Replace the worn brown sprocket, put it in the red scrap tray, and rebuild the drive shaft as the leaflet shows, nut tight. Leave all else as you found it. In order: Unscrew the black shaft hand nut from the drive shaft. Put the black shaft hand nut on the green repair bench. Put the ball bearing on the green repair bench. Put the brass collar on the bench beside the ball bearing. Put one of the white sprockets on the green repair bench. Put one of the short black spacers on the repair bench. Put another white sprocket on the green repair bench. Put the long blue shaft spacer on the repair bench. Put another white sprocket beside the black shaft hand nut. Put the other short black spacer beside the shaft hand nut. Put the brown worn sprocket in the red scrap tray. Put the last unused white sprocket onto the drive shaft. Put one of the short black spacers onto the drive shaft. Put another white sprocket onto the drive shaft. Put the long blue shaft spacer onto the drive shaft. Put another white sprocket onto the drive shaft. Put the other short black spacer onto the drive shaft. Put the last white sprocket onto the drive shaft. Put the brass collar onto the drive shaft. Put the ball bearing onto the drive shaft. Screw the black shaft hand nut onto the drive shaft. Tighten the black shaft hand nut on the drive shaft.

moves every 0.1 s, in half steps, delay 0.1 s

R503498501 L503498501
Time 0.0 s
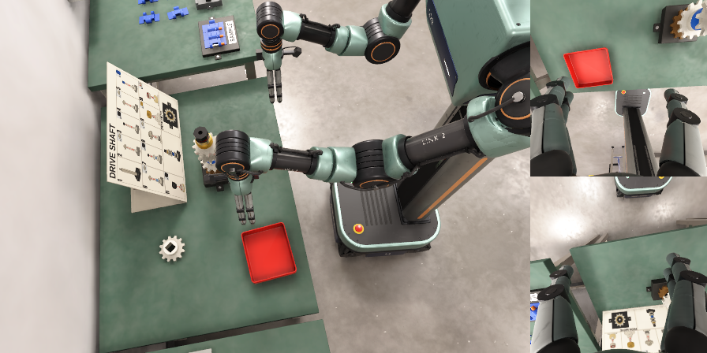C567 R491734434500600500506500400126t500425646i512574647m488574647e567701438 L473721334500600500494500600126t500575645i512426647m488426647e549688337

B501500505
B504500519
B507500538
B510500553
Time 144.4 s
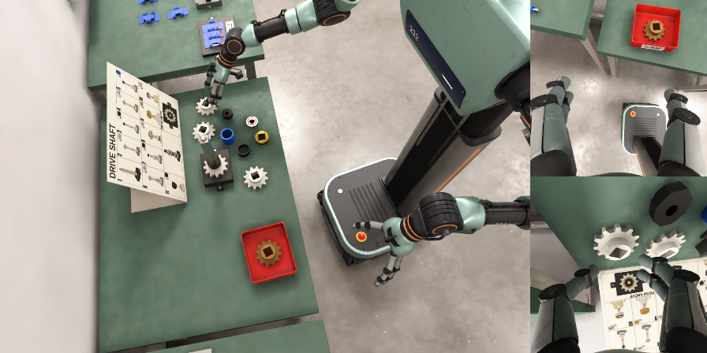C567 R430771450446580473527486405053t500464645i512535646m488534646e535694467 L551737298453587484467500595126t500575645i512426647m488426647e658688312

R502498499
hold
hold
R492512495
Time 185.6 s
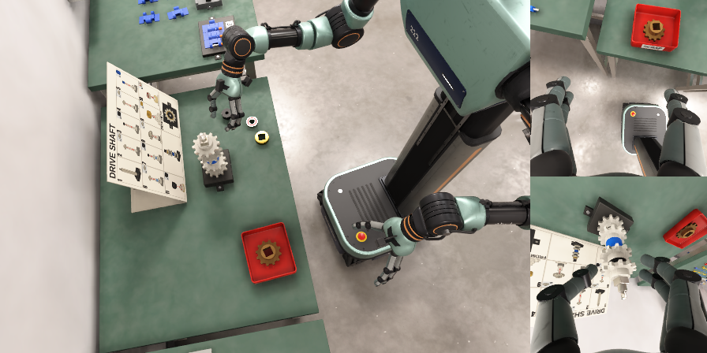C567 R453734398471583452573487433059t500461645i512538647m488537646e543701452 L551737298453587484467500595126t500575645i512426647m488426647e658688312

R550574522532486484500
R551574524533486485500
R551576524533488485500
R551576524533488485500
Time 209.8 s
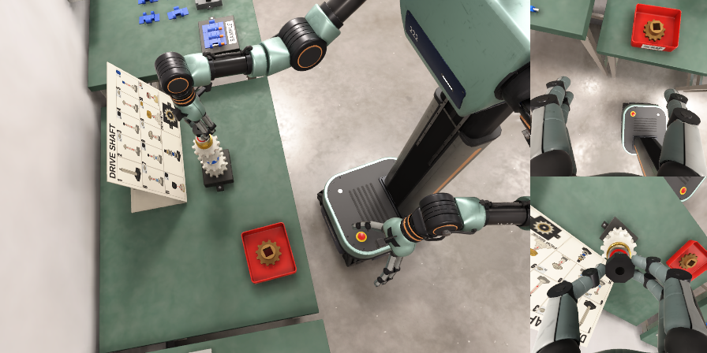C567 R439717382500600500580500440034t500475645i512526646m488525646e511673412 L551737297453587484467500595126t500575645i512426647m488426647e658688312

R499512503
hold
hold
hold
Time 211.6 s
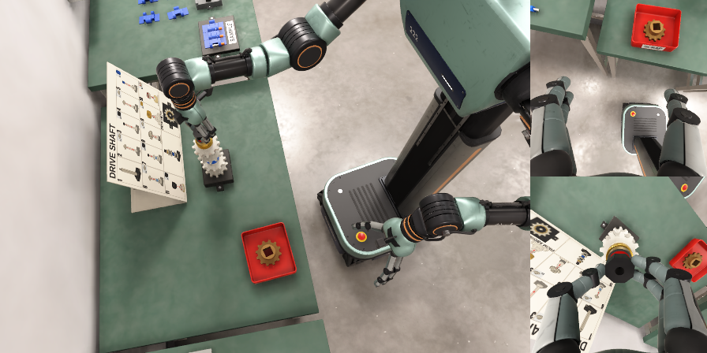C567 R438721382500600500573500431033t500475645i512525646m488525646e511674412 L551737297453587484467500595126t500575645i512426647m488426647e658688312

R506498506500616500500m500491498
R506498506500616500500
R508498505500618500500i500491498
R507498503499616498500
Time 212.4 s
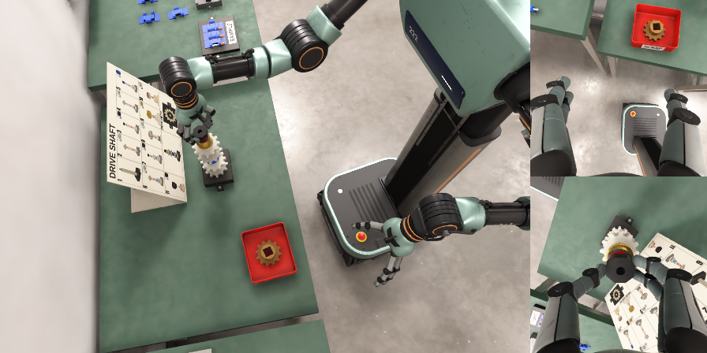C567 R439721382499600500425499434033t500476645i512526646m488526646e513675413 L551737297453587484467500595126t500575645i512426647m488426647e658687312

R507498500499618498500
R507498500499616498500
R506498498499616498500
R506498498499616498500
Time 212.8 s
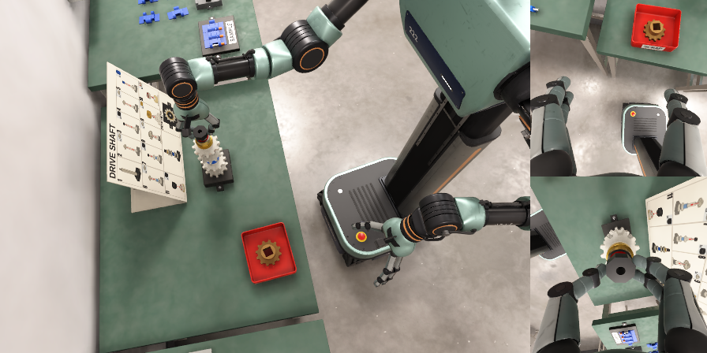C567 R439721382499600500401499511033t500476645i512526646m488526647e513676413 L551737297453587484467500595126t500575645i512426647m488426647e658687312

R506498498499614498500
R504498500499616498500
R504498500499614498500
R504498500499614498500
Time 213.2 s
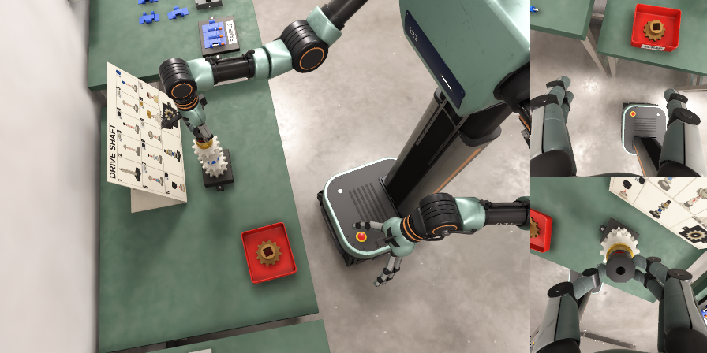C567 R439721381499600500443500582033t500476645i512526646m488526646e513675412 L551737297453587484467500595126t500575645i512426647m488426647e658687312

R503498498499618498500
R503498501499614498500
R503498501499616498500
R503498501500616500500
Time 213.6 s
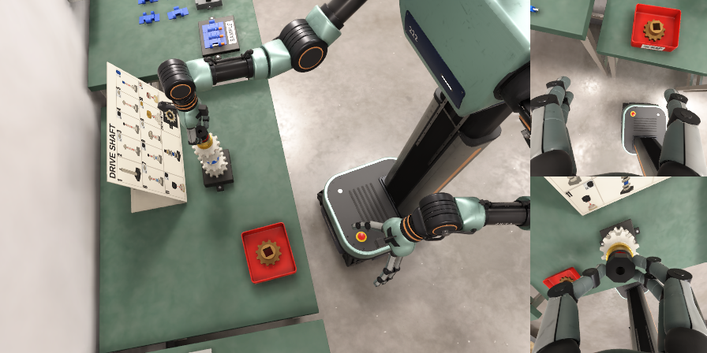C567 R439721381500600500522500598033t500476645i512526646m488525646e512674412 L551737298453587484467500595126t500575645i512426647m488426647e658687312

R503498501500608500500
R503498501500568500500
R503498501498528501500
hold
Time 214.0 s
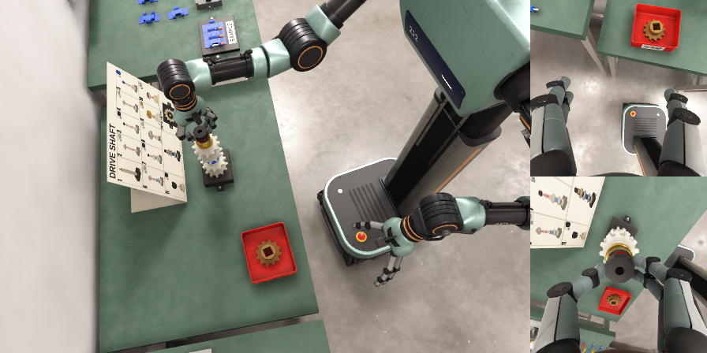C567 R439722381500600501580500560033t500475645i512525646m488525646e512674412 L551737298453587484467500595126t500575645i512426647m488426647e658687312

hold
R504498500500496500500t500509498i500494499m500493499
R504498500500494500500t500503500i500498500m500498500
R504498500500492500500t500499500i500501500m500501500
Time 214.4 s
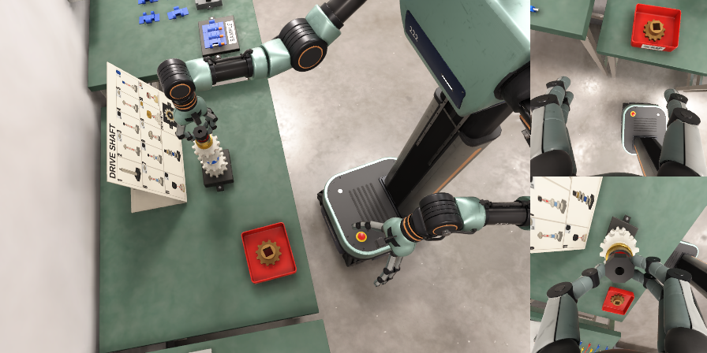C567 R439722381499600500581500559033t500475645i512525646m488525646e512674412 L551737298453587484467500595126t500575645i512426647m488426647e658688312

R504498500500484500500t500498500i500502500m500502500
R504498502500448500500t500497500i500504500m500504500
R504498502500408500500t500497500i500504500m500505500
R503498505500388500500t500497499
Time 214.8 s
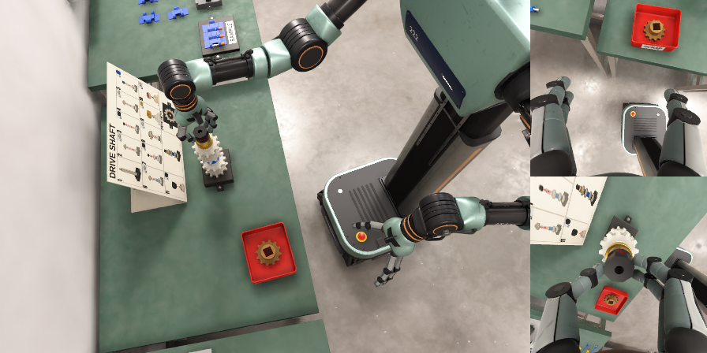C567 R439722381500600500570500572038t500472646i512528646m488526647e512674412 L551737297453587484467500595126t500575645i512426647m488426647e658688312

R503498505500384500500m500503500
R502498503500384500500t500498500m500502500
R501498502500384500500i500501500
R501496502500386500500
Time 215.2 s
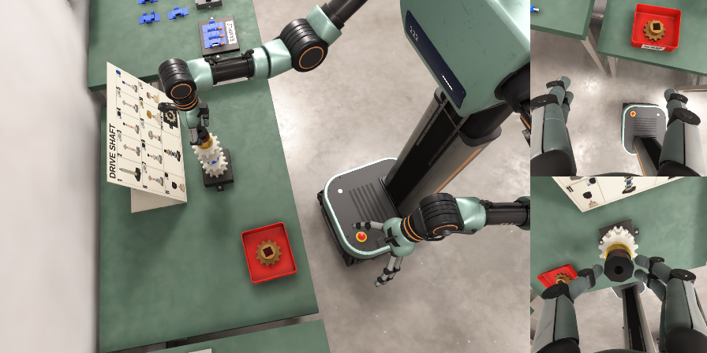C567 R439722382500600500494500600045t500469645i512530646m488530647e512674412 L551737297453587484467500595126t500575645i512426647m488426647e658688312

R501496502500384500500t500499500
R502498503500382500500
R504498502500382500500
R504498502500382500500
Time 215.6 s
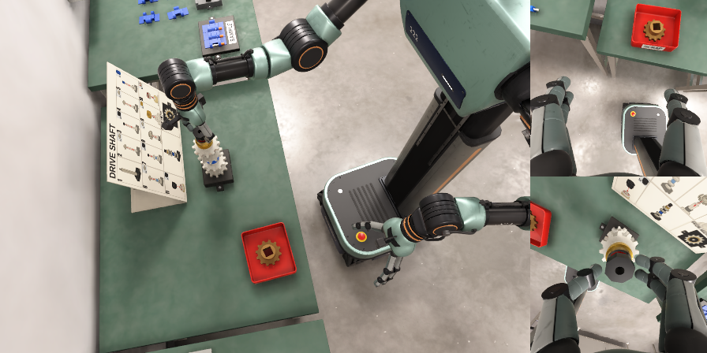C567 R439721381500600500423500563046t500468645i512531646m488531647e512674412 L551737297453587484467500595126t500575645i512426647m488426647e658688312

R501498502500384500500
R501498502500384500500
R501498502500384500500
R501498502500382500500
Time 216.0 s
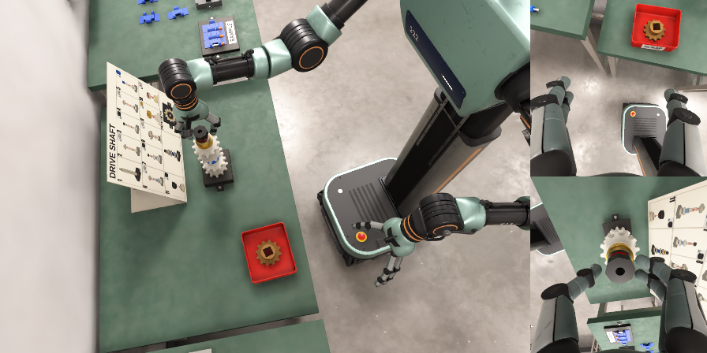C567 R439721382500600500401500485047t500467645i512531646m488531647e512674412 L551737297453587484467500595126t500575645i512426647m488426647e658688312

R503498501500382500500
R502498503500386500500
R504498502500384500500
R501498502500386500500
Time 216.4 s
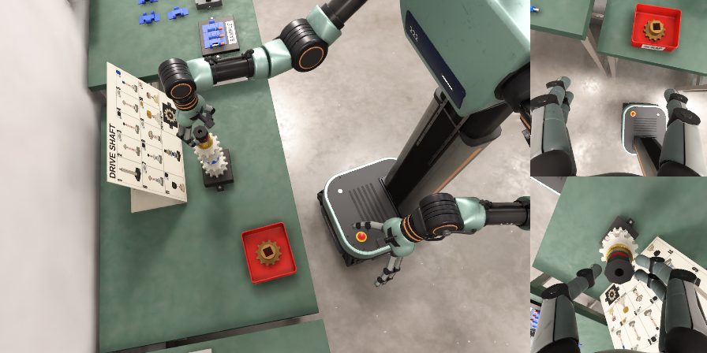C567 R439721382500600500446500416047t500467645i512531646m488531647e512675412 L551737297453587484467500595126t500575645i512426647m488426647e658688312

R503498501500382500500
R501498502500382500500
R501498502500384500500
R501498502500384500500
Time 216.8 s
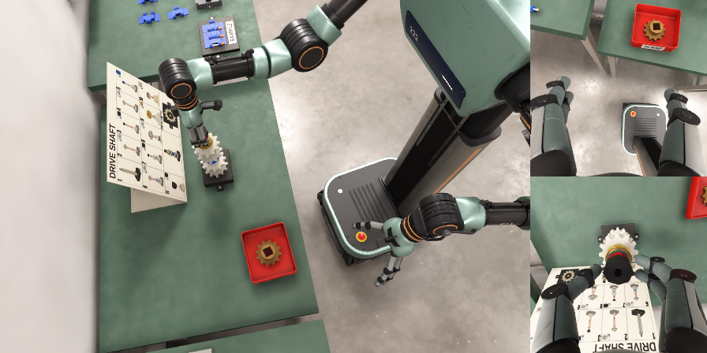C567 R439721382500600500526500403047t500467645i512531646m488531647e512675412 L551737297453587484467500595126t500575645i512426647m488426647e658688312

R504498502500384500500t500504500i500496500m500496500
R502498503500384500500m500495500
R501498502500392500500t500504500i500496500m500495500
R503498501498432501500t500499500i500496500m500495500
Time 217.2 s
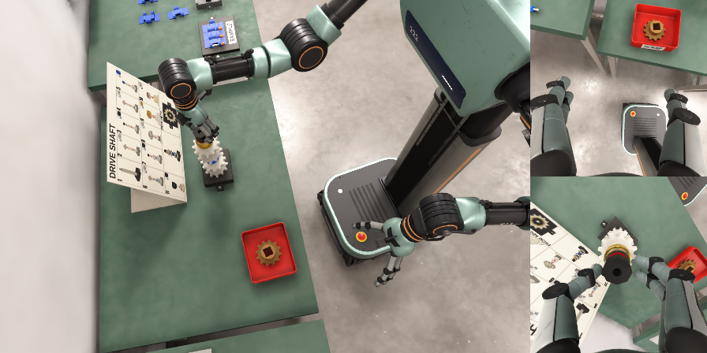C567 R439722382500600500589500455042t500469645i512529646m488529647e512674412 L551737297453587484467500595126t500575645i512426647m488426647e658688312

R503498501498480501500i500496500m500496500
R503498501500502500500t500502500i500499500m500499500
R503498501500514500500t500511498i500495499m500495499
R503498501500552500500t500520495i500489497m500488496
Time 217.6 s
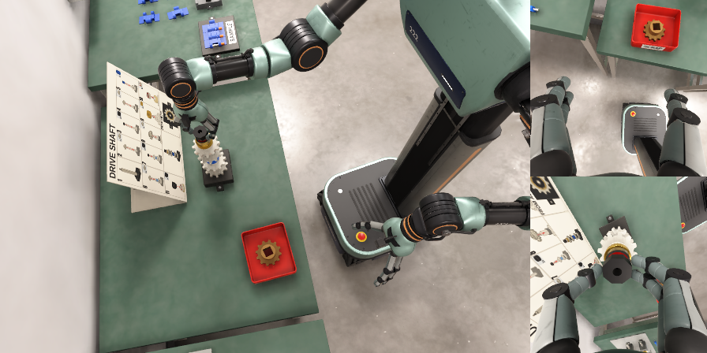C567 R439722382500600500598500481039t500469645i512525646m488524647e512675413 L551737297453587484467500595126t500575645i512426647m488426647e658688312

R503498501500592500500t500521494i500488497m500487496
R504498502500612500500i500489497m500487496
R506498501500614500500t500519494i500488497m500486496
R506498501500616500500t500517495i500489497m500487497
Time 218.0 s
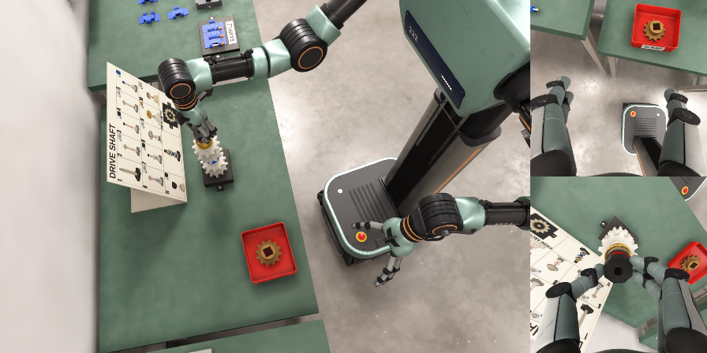C567 R439722382500600500574500433033t500473645i512523646m488523646e512675412 L551737297453587484467500595126t500575645i512426647m488426647e658688312

R506498501499616498500t500515495i500491497m500489497
R506498501499618498500t500514496i500492498
R506498501500618500500t500513496m500490497
R506498501500618500500i500493498
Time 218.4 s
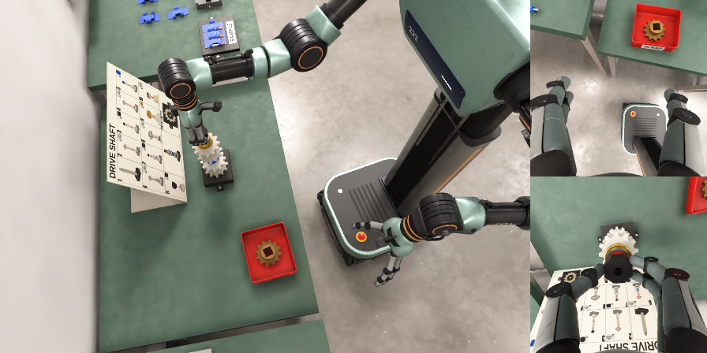C567 R439722381500600500500500400033t500473645i512523646m488523646e512674412 L551737297453587484467500595126t500575645i512426647m488426647e658687312

R506498501499618498500m500491497
R506498501499618498500t500512497
R506498501500618500500
R506498501500616500500m500490497
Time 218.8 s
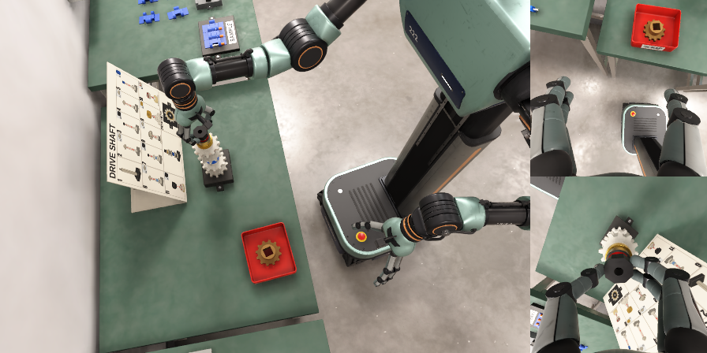C567 R439722382500600500426500433033t500473645i512524646m488524646e512674412 L551737298453587484467500595126t500575645i512426647m488426647e658687312

R506498501500618500500i500491498
R506498501499616498500
R506498501499618498500
R504498502500616500500
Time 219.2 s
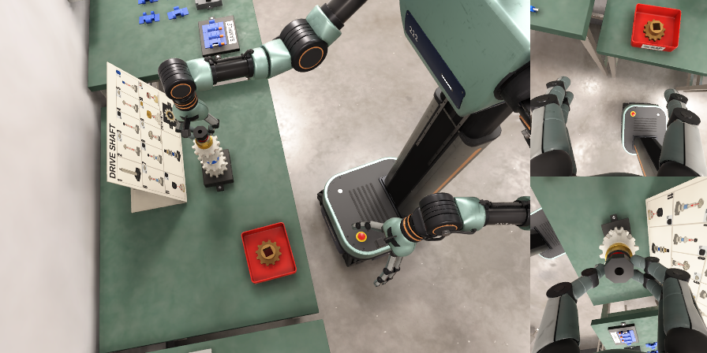C567 R439722382500600500401500511033t500474645i512524646m488525646e512675412 L551737297453587484467500595126t500575645i512426647m488426647e658687312

R506498501500618500500
R506498501500618500500
R504498502499616498500
R504498502499614498500
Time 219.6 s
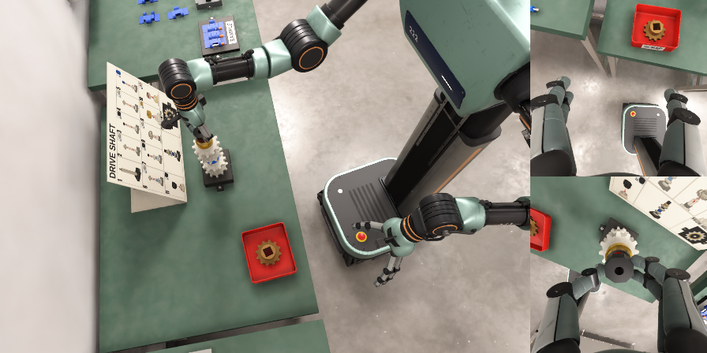C567 R439722382499600500442500581033t500474645i512524646m488524646e512675412 L551737297453587484467500595126t500575645i512426647m488426647e658688312

R504498502500618500500
R506498501500616500500
R506498501500616500500
R506498501499616498500t500510497i500492498m500491498
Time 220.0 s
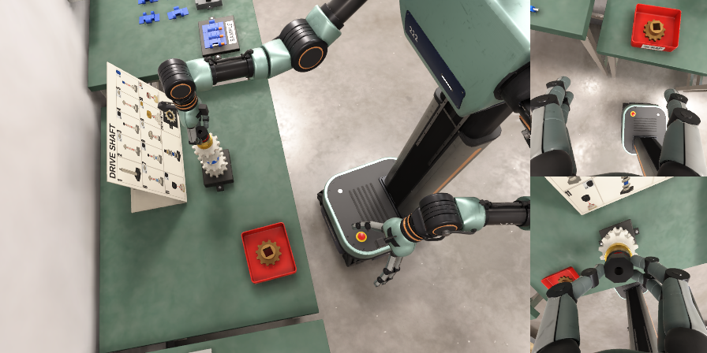C567 R439722382499600500520500598033t500473645i512524646m488524646e512675412 L551737297453587484467500595126t500575645i512426647m488426647e658687312

R506498501499610498500
R506498501500570500500
R506498501500528500500m500492498
hold
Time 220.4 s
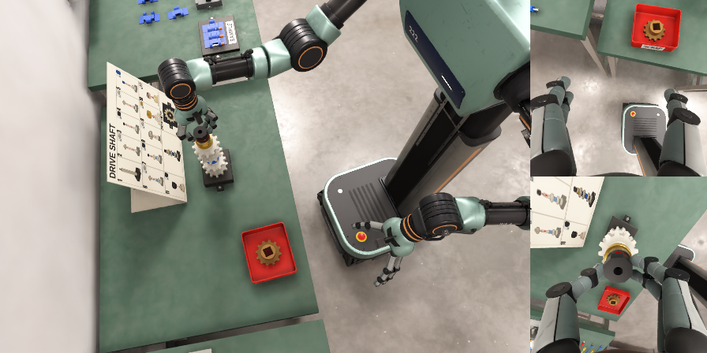C567 R439722382500600500579500561034t500472645i512523646m488523646e512675412 L551737298453587484467500595126t500575645i512426647m488426647e658687312

hold
R504498502500496500500t500509498i500495499m500494499
R504498502500494500500t500503500i500498500m500498500
R504498502500492500500t500499500i500501500m500501500
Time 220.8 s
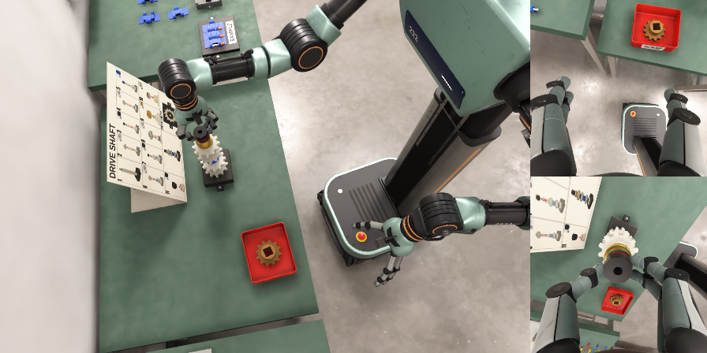C567 R439722382500600500580500559034t500472646i512523646m488523646e512675412 L551737298453587484467500595126t500575645i512426647m488426647e658687312

R504498502500484500500t500498500i500502500m500502500
R503498501500448500500t500497500i500504500m500504500
R503498501500410500500t500496500i500505500m500505500
R503498501500390500500i500506500m500506500
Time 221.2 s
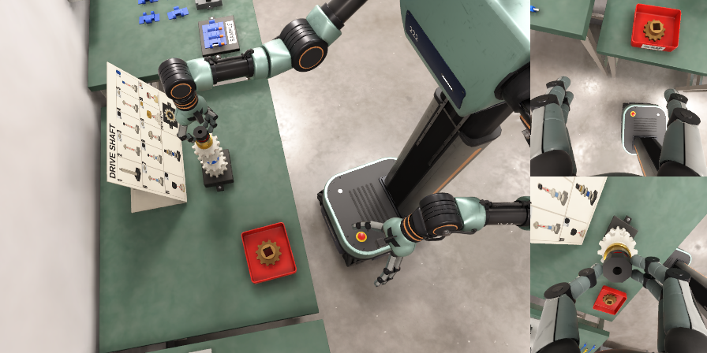C567 R439722382500600500568500573039t500469646i512525646m488525646e512675412 L551737297453587484467500595126t500575645i512426647m488426647e658688312

R501498502500382500500t500499499
R501498502500384500500m500503500
R501496502498384501500t500501500
R502498503498384501500i500501500
